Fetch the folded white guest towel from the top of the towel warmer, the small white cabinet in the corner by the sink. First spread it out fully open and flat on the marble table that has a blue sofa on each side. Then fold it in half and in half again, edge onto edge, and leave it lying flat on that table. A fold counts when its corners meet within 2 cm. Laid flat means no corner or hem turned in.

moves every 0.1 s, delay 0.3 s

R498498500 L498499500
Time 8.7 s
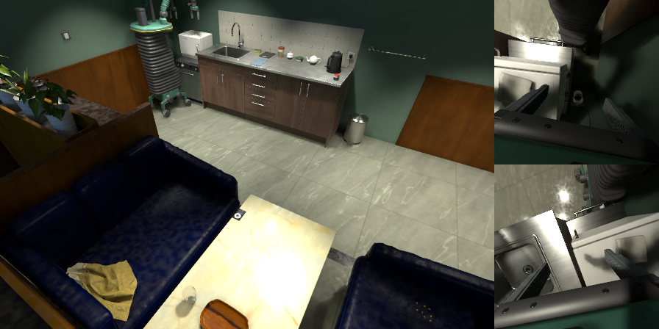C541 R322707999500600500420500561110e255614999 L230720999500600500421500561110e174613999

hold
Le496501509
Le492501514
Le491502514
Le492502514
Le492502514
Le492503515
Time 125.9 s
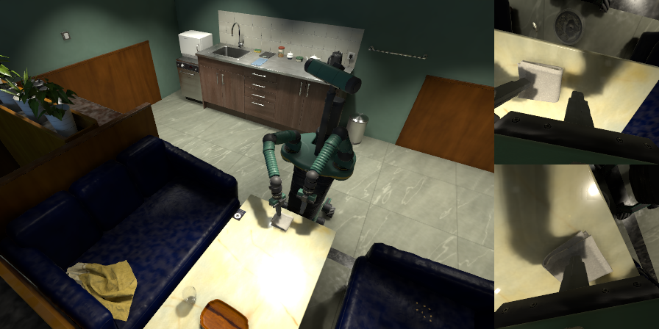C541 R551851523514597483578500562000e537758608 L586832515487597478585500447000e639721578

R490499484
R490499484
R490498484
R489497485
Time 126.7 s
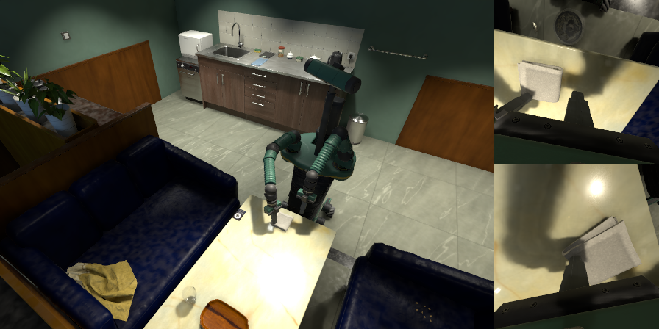C541 R543853511515597483578499562000e542769599 L586832515487597478585500447000e639721578

R496477520495495496500e470479530
R496484533493492493500
R497489541491490491500
R498491542491490491500
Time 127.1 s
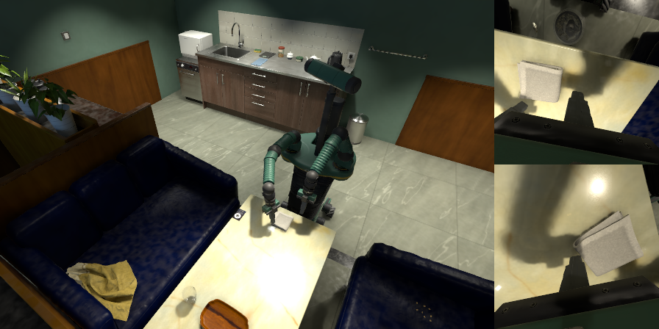C541 R540846509516597481577500563000e543769598 L586832515487597478585500447000e639721578

R499494528494493494500
hold
R502499501
hold
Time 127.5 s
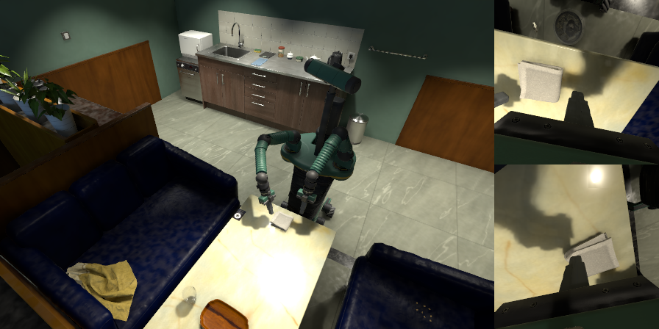C541 R538841524528592473569500573000e527760619 L585832515487597478585500447000e639721578

hold
R511505493504504503500
R520511485508509507500
R525514481510511510500
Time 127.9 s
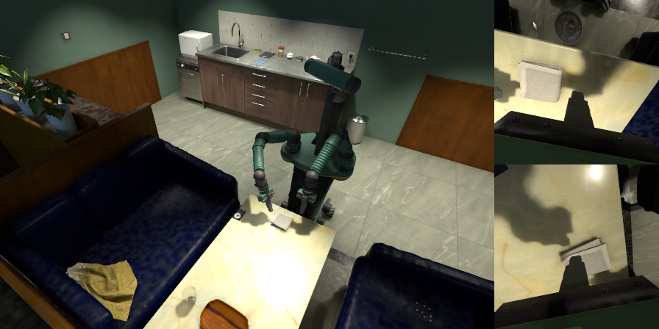C541 R538841526531591472567500574000e525761622 L585832515487597478585500447000e639721578

R523514483509511510500 L502499500500500501500
R516515489506507507500
R507515495503504503500
R501514498
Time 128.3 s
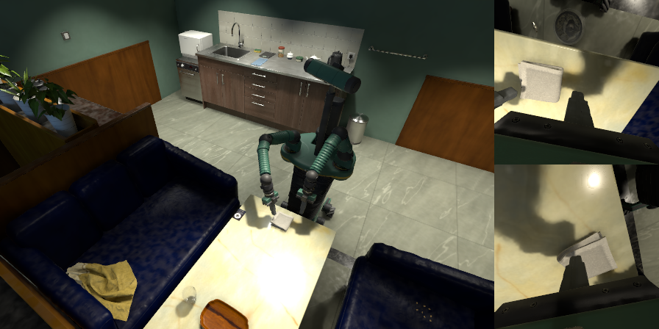C541 R546846520519596479575499566000e536759608 L585832515487597478585500447000e639721578

R498511498
R497505497
R496501495
hold
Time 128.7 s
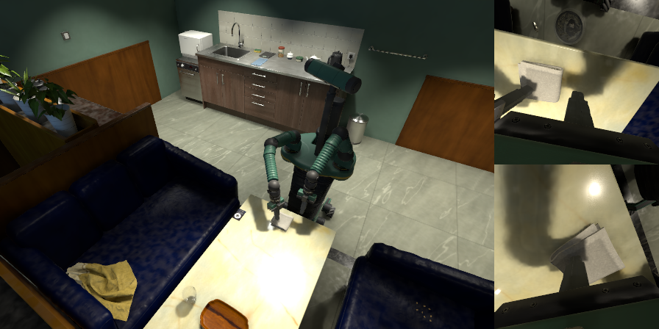C541 R548852518514598483579499561000e539761604 L586832515486597478585500447000e639721578

hold
hold
hold
hold
